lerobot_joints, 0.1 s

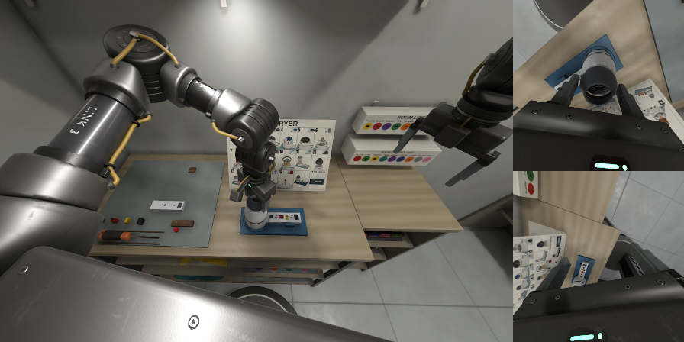R joints 141 35 -133 110 -68 34 -157, 485 -311 341, 0 0 -100, -73 -69 0, 110. L joints 105 11 -108 120 -69 5 -17, 412 80 155, 0 0 -100, 57 82 0, 69. Torso joints 748. Base. Camera 126 16 640, 64 14 -76, 21 -98 0
{"right_j1.pos": 140.7, "right_j2.pos": 35.2, "right_j3.pos": -132.7, "right_j4.pos": 110.5, "right_j5.pos": -67.7, "right_j6.pos": 33.6, "right_j7.pos": -156.9, "right_grip.pos": 100, "left_j1.pos": 104.7, "left_j2.pos": 10.6, "left_j3.pos": -108.5, "left_j4.pos": 120.3, "left_j5.pos": -69.1, "left_j6.pos": 4.7, "left_j7.pos": -16.8, "left_grip.pos": 63, "t1.pos": 748.2, "forward.pos": 0.0, "left.pos": 0.0, "turn_left.pos": 0.0}

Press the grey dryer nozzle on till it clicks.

{"right_j1.pos": 140.8, "right_j2.pos": 35.2, "right_j3.pos": -132.7, "right_j4.pos": 110.5, "right_j5.pos": -67.7, "right_j6.pos": 33.6, "right_j7.pos": -156.9, "right_grip.pos": 100, "left_j1.pos": 105.5, "left_j2.pos": 10.9, "left_j3.pos": -107.9, "left_j4.pos": 120.6, "left_j5.pos": -69.4, "left_j6.pos": 5.7, "left_j7.pos": -16.6, "left_grip.pos": 63, "t1.pos": 748.2, "forward.pos": 0.0, "left.pos": 0.0, "turn_left.pos": 0.0}
